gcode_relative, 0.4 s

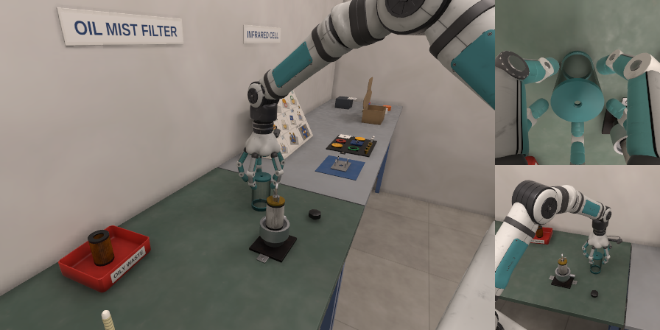R 688 -64 99, 0 0 -100, -81 59 0, 77, tips 0 -46 147, 45 -14 147, 27 38 147, -27 38 147, -45 -14 147. Base. Camera 152 486 483, 67 -62 -40, -67 -74 1

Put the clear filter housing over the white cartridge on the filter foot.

G91 G1 X0.0 Y0.0 Z0.0 A0.0 B0.0 C0.0 S53.7
M100 (thumb) 0.0 9.1 0.3
M100 (index) -9.0 2.9 0.0
M100 (middle) -7.8 -10.2 0.0
M100 (ring) 7.7 -10.1 0.0
M100 (little) 8.6 3.3 0.0
